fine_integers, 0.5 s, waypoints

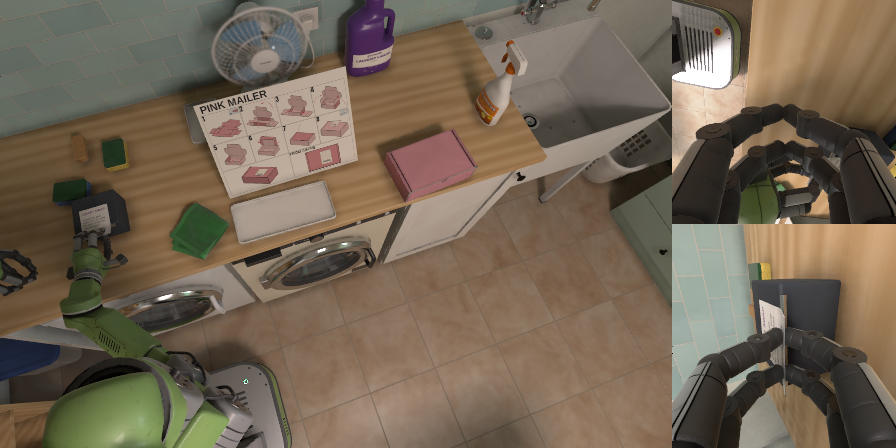R 593 38 985, 91 1 -42, -42 -1 -91, 0, tips 19 -6 146, 18 5 147, -18 5 146, -18 -7 146. L 503 176 1059, 3 -15 -99, 98 19 0, 0, tips 19 5 146, 18 -8 146, -18 -5 146, -18 8 146. Base. Camera 44 -446 2021, 34 -14 -93, -32 -95 2
59281,3763,98461,-15304,15143,-9686,0,1866,-628,14648,1842,512,14664,-1842,510,14586,-1842,-679,14573,50305,17616,105904,19162,23314,-1499,0,1862,518,14620,1842,-779,14640,-1842,-502,14571,-1842,799,14556,0,0,0

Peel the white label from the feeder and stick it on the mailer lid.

55554,1657,106547,-15913,15922,-9004,0,1868,367,14196,1842,-802,14029,-1842,-678,13994,-1842,512,14060,50199,17621,105959,19159,23310,-1493,0,1862,297,14522,1842,-452,14450,-1842,-91,14452,-1842,468,14418,-1,7,0
